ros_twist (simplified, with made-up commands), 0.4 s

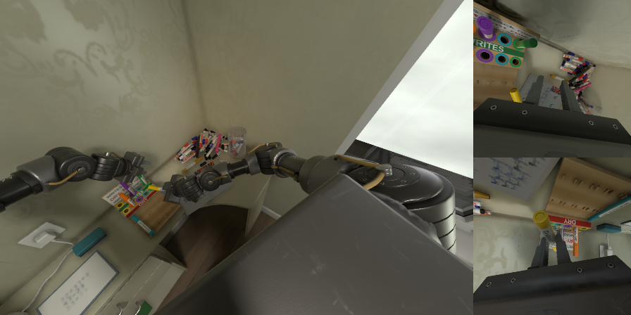R 583 33 123, 65 47 -60, -70 67 -25, 15. L 683 60 198, 45 -38 -81, 36 -75 55, 34. Base. Camera 115 -42 757, 54 -36 -76, -56 -83 0

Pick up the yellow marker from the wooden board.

right_twist: {linear: {x: 0.052, y: -0.153, z: 0.073}, angular: {x: -0.12, y: -0.43, z: 0.58}}
right_gripper: {position: 0.000}
left_twist: {linear: {x: -0.043, y: -0.052, z: 0.025}, angular: {x: -0.69, y: 0.04, z: -0.08}}
left_gripper: {position: 0.034}
cmd_vel: {linear: {x: 0.000, y: 0.000}, angular: {z: 0.000}}
